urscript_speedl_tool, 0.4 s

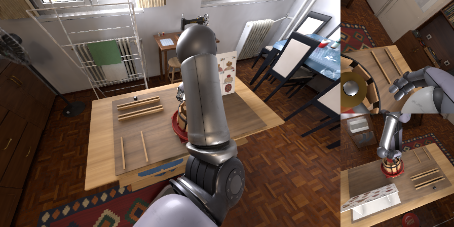R 72 453 435, -7 100 -5, -83 -9 -55, 27, tips 13 19 104, 20 59 105, 5 58 105, -9 34 55. Base. Head -46 53. Camera 684, 0 80 60, 100 0 0

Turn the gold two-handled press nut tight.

speedl(in_tool([0.041, -0.159, -0.012, 0.00, 0.00, 0.00]), a=5)
rq_move(205)
set_thumb([0.001, 0.008, 0.000])
set_index([0.000, -0.012, 0.000])
set_middle([0.000, -0.015, 0.000])
set_ring([0.000, 0.000, 0.000])
set_base([0.000, 0.000, 0.000])
set_head([0.00, 0.00])
